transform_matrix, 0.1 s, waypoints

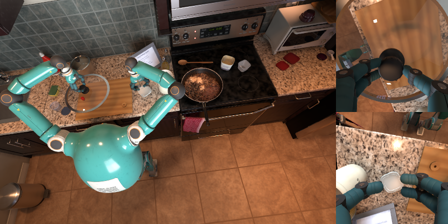R 385 -252 203, -1 -1 -100, -23 97 -1, 26, tips 0 -22 130, 12 20 131, -12 21 131. L 417 142 256, -1 -1 -100, 94 -34 -1, 33, tips 0 25 145, 12 -24 146, -12 -25 146. Base. Camera -274 -445 1124, 44 3 -90, -10 -99 -8
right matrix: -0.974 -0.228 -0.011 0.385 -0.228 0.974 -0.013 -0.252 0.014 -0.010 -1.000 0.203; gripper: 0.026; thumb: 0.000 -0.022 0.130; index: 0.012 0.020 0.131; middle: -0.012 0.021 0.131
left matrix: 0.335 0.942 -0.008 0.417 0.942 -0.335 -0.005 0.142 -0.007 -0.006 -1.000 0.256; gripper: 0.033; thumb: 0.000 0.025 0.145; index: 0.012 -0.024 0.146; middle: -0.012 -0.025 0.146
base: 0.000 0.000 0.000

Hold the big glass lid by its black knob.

right matrix: -0.972 -0.235 -0.010 0.385 -0.235 0.972 -0.010 -0.252 0.012 -0.008 -1.000 0.203; gripper: 0.025; thumb: 0.000 -0.022 0.129; index: 0.012 0.021 0.131
left matrix: 0.334 0.943 -0.004 0.417 0.943 -0.334 -0.008 0.141 -0.009 -0.001 -1.000 0.258; gripper: 0.019; thumb: 0.000 -0.006 0.131; index: 0.012 0.000 0.137; middle: -0.012 -0.001 0.138
base: -0.006 -0.018 0.003
